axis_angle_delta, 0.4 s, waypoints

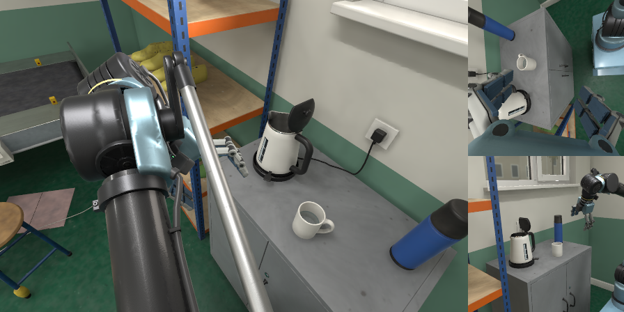R 469 265 308, 43 -34 -84, -81 27 -53, 120. Camera 302 12 704, 44 54 -71, 80 -60 5

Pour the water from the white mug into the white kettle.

position: 4.8 -1.6 -4.1; rotation: -0.69 -0.02 0.72 18.1
